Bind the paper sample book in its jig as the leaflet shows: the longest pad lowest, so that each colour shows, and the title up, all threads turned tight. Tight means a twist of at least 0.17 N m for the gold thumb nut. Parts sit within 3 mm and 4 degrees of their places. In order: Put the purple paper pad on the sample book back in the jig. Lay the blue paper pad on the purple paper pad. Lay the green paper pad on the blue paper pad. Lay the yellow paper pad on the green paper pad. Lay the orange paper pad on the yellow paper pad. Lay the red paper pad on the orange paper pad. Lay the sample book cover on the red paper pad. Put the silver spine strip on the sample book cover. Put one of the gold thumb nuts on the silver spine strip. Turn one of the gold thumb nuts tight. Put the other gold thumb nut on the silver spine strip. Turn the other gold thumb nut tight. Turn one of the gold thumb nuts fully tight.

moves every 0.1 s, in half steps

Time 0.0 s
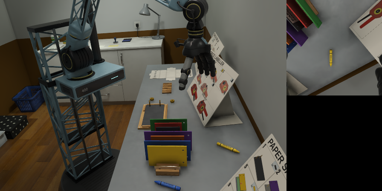C526 R548603491500600500570500571152t500408676i530590678m500590678r470590678e451487534

hold
R500496500
R500490500e500490500
R500480500e500478500
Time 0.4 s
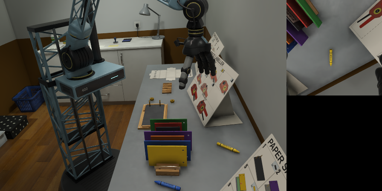C526 R548601491500600500571500571152t500408676i530590678m500590678r470590678e451486535

R500470500e500466500
R499460502e500460500
R499452502e499456502
R498446499e496456502
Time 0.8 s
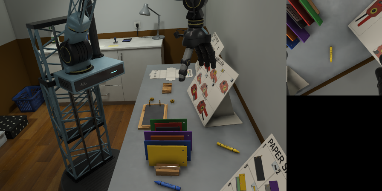C526 R548592491500600500571500571152t500408676i530590678m500590678r470590678e451478535

R498452499e499458502
R500458500e500460500
R502460501e501460498
R500458500e500458500
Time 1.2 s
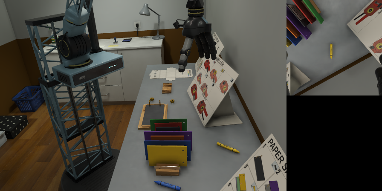C526 R548582491500600500571500571152t500408676i530590678m500590678r470590678e450469535

R498456499e500458500
R500460500e500460500
R500462500e501462498
R500464500e501462498
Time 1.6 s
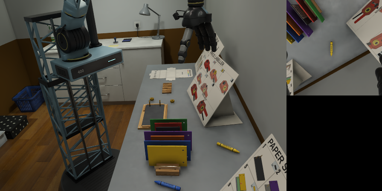C526 R548573491500600500571500571152t500408676i530590678m500590678r470590678e450460535

R500460500e500460500
R500458500e500460500
R500460500e500460500
R500462500e500460500
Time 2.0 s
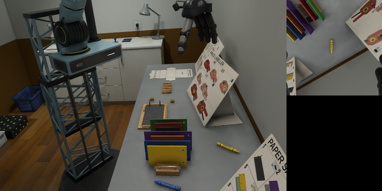C526 R548565491500600500571500571152t500408676i530590678m500590678r470590678e450451535

R500462500e500460500
R500458500e500460500
R498458499e500460500
R498460499e500460500
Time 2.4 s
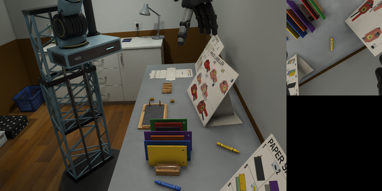C526 R548556491500600500571500571152t500408676i530590678m500590678r470590678e450442535

R500462500e500460500
R500464500e503460500
R500470500e504460498
R500478500e503470497
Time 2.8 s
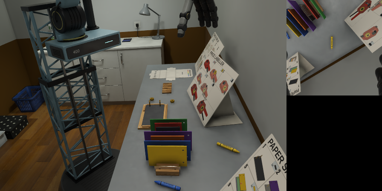C526 R548549491500600500571500571152t500408676i530590678m500590678r470590678e451434535

R500488500e501484498
hold
hold
hold
Ri500503499r500503499
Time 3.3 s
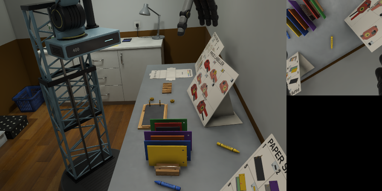C526 R548548491500600500571500571152t500408676i530590678m500590678r470590678e451432534

Ri500513494r500513494
Ri500520490r500520490
Ri500528483r500528483
Ri500521485r500521485
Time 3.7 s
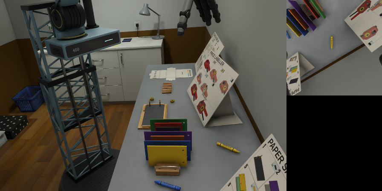C526 R548548491500600500571500571152t500407676i530616665m500590678r470616665e451432534

Ri500511491r500511491
Ri500505496r500505496
Ri500509492r500509492
Ri500507494r500507494
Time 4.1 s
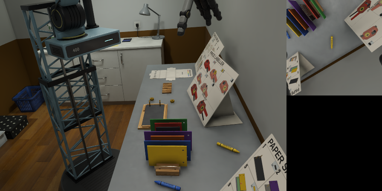C526 R548548491500600500571500571152t500407676i530623659m500590678r470623659e451432534

R499500502500520500500t500504500m500497500
R500500500500552500500t500507500m500493500
R500500500500572500500t500510500m500490500
R498498499500578500500t500510500m500490500
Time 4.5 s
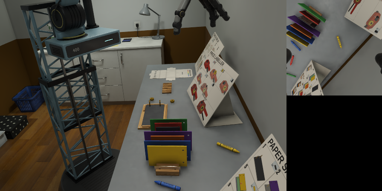C526 R548548491500600500593500537142t500416676i530625657m500581679r470625657e452431537

R498498499500558500500t500510499m500490499
R500500500500526500500t500508499m500490499
R500500500t500507500m500490500
Rt500506500m500490500
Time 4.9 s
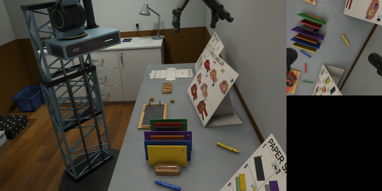C526 R548548491500600500598500519120t500426676i530625657m500568678r470625657e453431538

Rt500507500m500489500
Rt500507500m500488500
Rt500508500m500488500
Rt500508499m500488500
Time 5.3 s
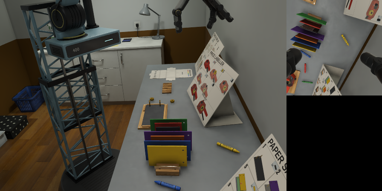C526 R548548491500600500598500519098t500433676i530625657m500554678r470625657e453431538

Rt500509500m500489500
Rt500509500m500489500
Rt500509500m500489500
R498502499t500510500m500488500
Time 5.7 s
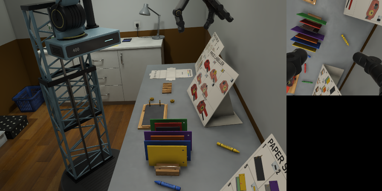C526 R548548491500600500598500519075t500443676i530625657m500541678r470625657e453431538

R497506492498502499500t500509500m500488500
R494514482497506500500t500510500m500488500
R492522472496510499500t500510500m500488500
R490530462494512498500t500511500m500488500e500508484
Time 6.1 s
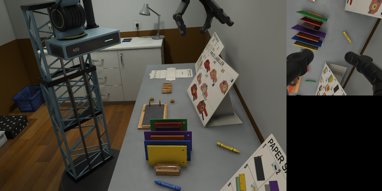C526 R547552486501600498599500514049t500454676i530625657m500527678r470625657e454432537

R484536454494514498500t500512500m500488500e498508477
R479540445493516496500t500512500m500495500e500510476
R476548439490518496500t500512500m500495500e501510474
R471556435490522496500t500512500e502512470
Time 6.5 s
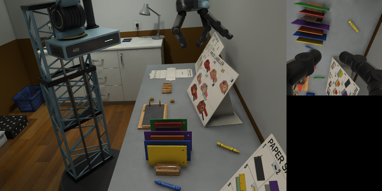C526 R542562474502600492600498501027t500468676i530625657m500518678r470625657e454434532

R468560430490524494500t500513500m500498500e500514466
R463564426488524492500t500509500e497516463
R456568425488524492500t500506498i500499501m500490496r500499501e497518461
R455570424488526490500t500502500i500500499m500499500r500500499e494518458
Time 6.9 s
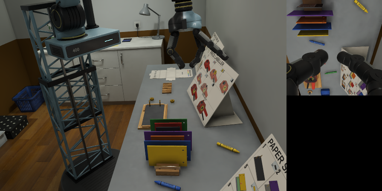C526 R534576457505599484598492482011t500478675i530624657m500512677r470624657e454438523

R449576427489526488500t500504500m500502501e492520454
R445578429491526487500t500506498i500499500m500495498r500499500e491522452
R441580433492528485500t500501500i500503497m500502500r500503497e488524450
R439580439493528483500t500501500m500500499e485526447
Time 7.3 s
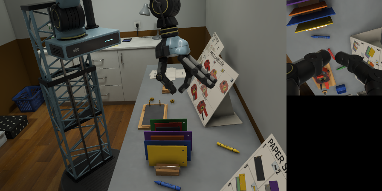C526 R522593442510597477591482463008t500481675i530619662m500512676r470619662e452443512

R435580447494528482500i500505496m500505502r500505496e482528447
R434580454497528479500i500505496r500505496e478528446
R434580464500526479500i500505496r500505496e475530444
R434578472501526477500e472530444
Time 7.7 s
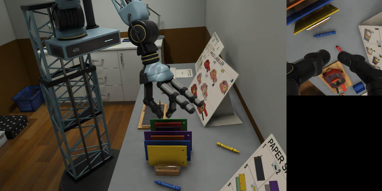C526 R508610433519594473578469445012t500481675i530624658m500516678r470624658e448450500

R436576482504526474500
R439572494508526472500
R442566506511526472500i500502498r500502498e459534446
R446562514514524472500e456534446
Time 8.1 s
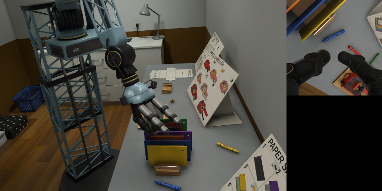C526 R496626432532591474558459429012t500481675i530623659m500516678r470623659e440457489

R449556522516524469500e454536447
R454550529519524469500e451536450
R457542537521524470500e448536453
R463534542521522470500e446534456
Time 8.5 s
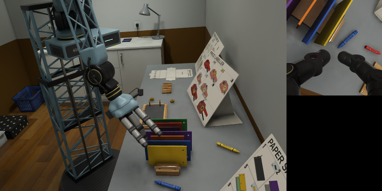C526 R487636439547585479534460415012t500481675i530623659m500516678r470623659e431464478

R468528543522522469500e446536459
R471522546523520470500e446536461
R475514547525518471500e447532467
R478508547524518473500e450532470
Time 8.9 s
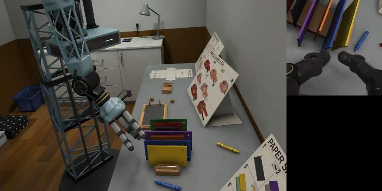C526 R481639449562577484513470405012t500481675i530623659m500516678r470623659e421471471

R482504545524518473500e450530472
R486500544522516474500e453530475
R487496539522512477500e457526479
R490494536521512479500e463524481
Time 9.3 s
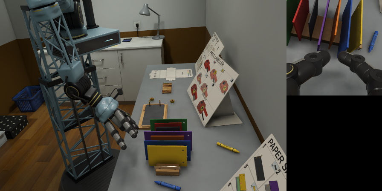C526 R478639458573567488497486401012t500481675i530623659m500516678r470623659e412477466

R491494532517510480500e466522484
R493492526514508483500e471518488
R494492522513506488500e478514492
R496492517510506488500e481512491
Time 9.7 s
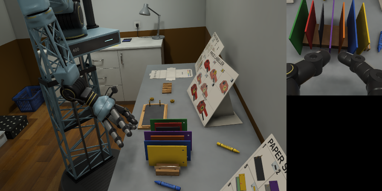C526 R477637463580560490490497401012t500481675i530623659m500516678r470623659e406480463

R495496512508504491500
R498498506504502495500
R500498503
hold
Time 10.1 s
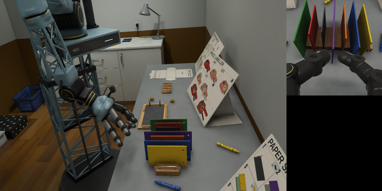C526 R477636465581557490488500401012t500481675i530623659m500516678r470623659e404482463

hold
hold
R508524499
R517544499
R515536497
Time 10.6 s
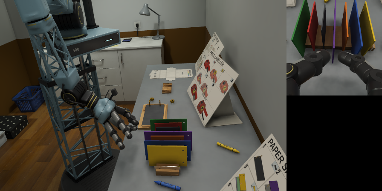C526 R478641464581557490488500401012t500481675i530623659m500516678r470623659e405487460

hold
hold
hold
R514510499
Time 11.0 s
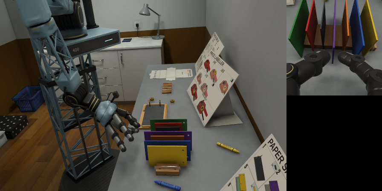C526 R479642464581557490488500401012t500481675i530623659m500516678r470623659e406488460

R528520498
R531524498
R527520499
R525516498
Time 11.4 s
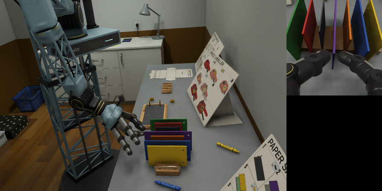C526 R485647464581557490488500401012t500481675i530623659m500516678r470623659e410493458

R523514498
R514510499
hold
hold
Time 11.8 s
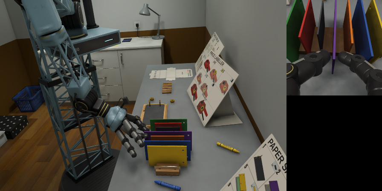C526 R488649464581557490488500401012t500481675i530623659m500516678r470623659e413496457

hold
Rt500501500i500502498m500498500r500502498
Rt500504500m500495500
Rm500495500
Rt500504501m500495500
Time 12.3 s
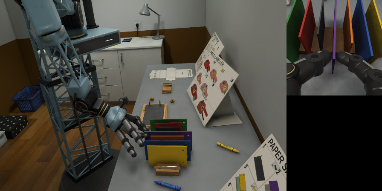C526 R488649464581557490488500401006t500484675i530622659m500513678r470622659e413496457

Rt500504501m500495500
Rt500504500m500495500
Rt500504498m500493497
Rt500513493i500499500m500479489r500499500
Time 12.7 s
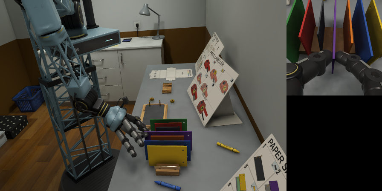C526 R488649464581557490488500401000t500486676i530622660m500509678r470622660e413495457

Rt500521489i500496504m500467480r500496504
Rt500524487i500493506m500464477r500493506
R500498500i500493505r500493505
R500488500i500493505r500493505
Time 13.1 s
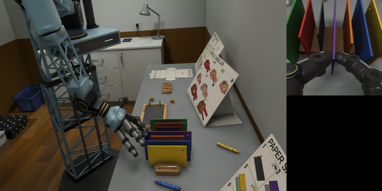C526 R488649463581557490488500401000t500488675i530613667m500508677r470613667e413495457

R499472502500500497500i500493505r500493505
R499440502497498495500i500493505r500493505
R499410502494494495500
R500394500492492493500i500498501r500498501
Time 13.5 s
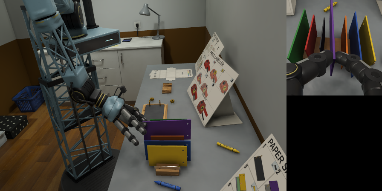C526 R488634464583555490490497401000t500488675i530606671m500508677r470606671e410484462

R500396503489490491500i500501499r500501499
R500420516482482484500
R498450527474474478500
R497482534471470472500
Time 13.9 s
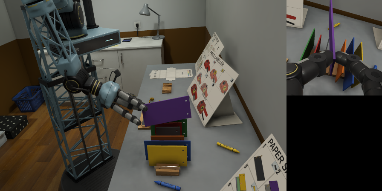C526 R488618468590544495504481402000t500488675i530603673m500508677r470603673e405473467

R497504540468468470500
R499514541468468470500
R499516541467468471500
R497516543467468471500
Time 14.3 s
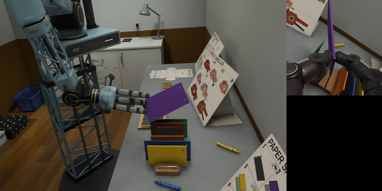C526 R488620477597525509519455413000t500488675i530603673m500508677r470603673e400488460

R496514541468468473500
R497514540468468473500
R499514541468468473500
R500514540470468471500
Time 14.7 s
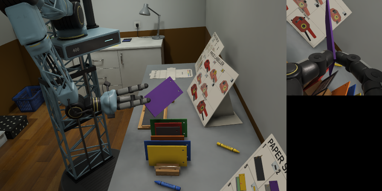C526 R487623486596510527526431433000t500488675i530603673m500508677r470603673e400501455

R500512540468468473500
R500512540468468473500
R502514541468468473500
R502520544468468473500
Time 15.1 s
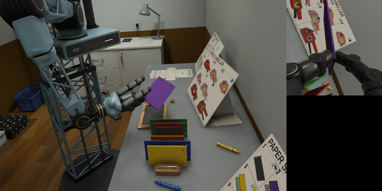C526 R487625496588500548522412459000t500488675i530603673m500508677r470603673e403511452

R500528545468468473500
R501542551467468474500
R500554555467468474500
R500564558468470475500
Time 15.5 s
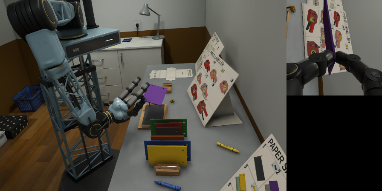C526 R487635508574498567509401487000t500488675i530603673m500508678r470603673e411522450

R501568557471472478500e541562498
R502558541479480484500e527554499
R500544521490490494500
R499524507496496499500
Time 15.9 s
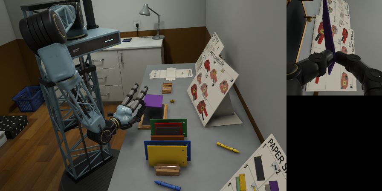C526 R486647515565500576500400500000t500488675i530603673m500508678r470603673e417533450

hold
hold
hold
R498510496
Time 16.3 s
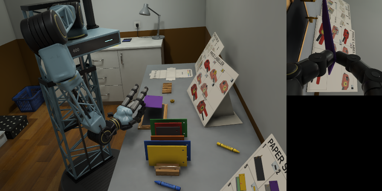C526 R487647515565501576500400501000t500488675i530603673m500508678r470603673e417534450

R498520493500502500500
R498520496
R498514499
R500510500
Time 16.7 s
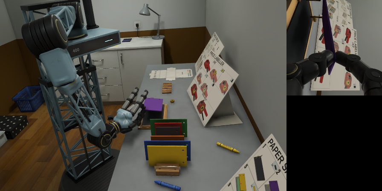C526 R486651514565501576500400501000t500488675i530603673m500508678r470603673e417538450

R500510500
R499510502
R499510502
R500512500
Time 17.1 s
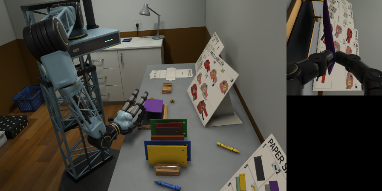C526 R486654514565501576500400501000t500488675i530603673m500508678r470603673e418540450

R500514500
R502510501499500502500
R502506501497500503500
R500502500496500502500
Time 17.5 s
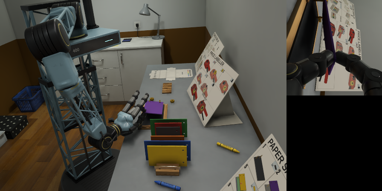C526 R486656515565502576502400502000t500488675i530603673m500508678r470603673e418541450

R500500500
hold
hold
R500508500488500511500t500511495i500503498m500480490r500503498
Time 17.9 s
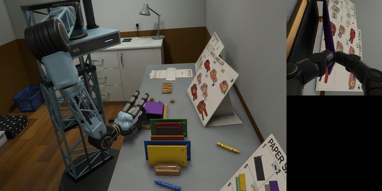C526 R486656515565504576503400504000t500488675i530603673m500509678r470603673e418540450

R500518500475500523500t500499500i500501500m500499500r500501500e517438504
R502520501468500528500m500501500e525424508
R500520500467500529500
R501518498465500531500t500500499i500500501m500500499r500500501
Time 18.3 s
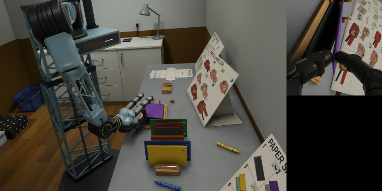C526 R487661514562534571523406526002t500486675i530603673m500511678r470603673e424526452

R501516496467500529500i500500501m500501499r500500501
R498508490479498519500t500497500i500503498m500504500
R495504485491498508500t500497500m500504500
R494504479m500504500r500501500
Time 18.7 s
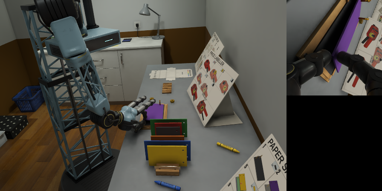C526 R486664512556550566533413538008t500483675i530605672m500515678r470603673e430515455

R496504478m500501500r500501499
R497504476t500498500r500502499
R494498476503504500500t500497500m500499500
R482470484513518506500e464482495
